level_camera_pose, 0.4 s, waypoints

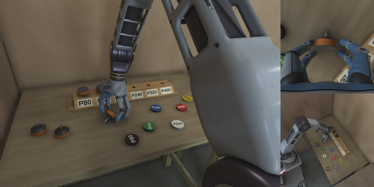R -86 442 591, -11 98 -14, -79 0 61, 66, tips 19 -41 146, 18 41 147, -18 40 146, -18 -41 147. Camera 465, 3 50 86, 100 -6 0
R479611398489598486421500561066t500500500i500500500m500500500r500500500

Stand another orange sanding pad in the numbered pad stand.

R479611398481595475421500561066t499500500r500501500
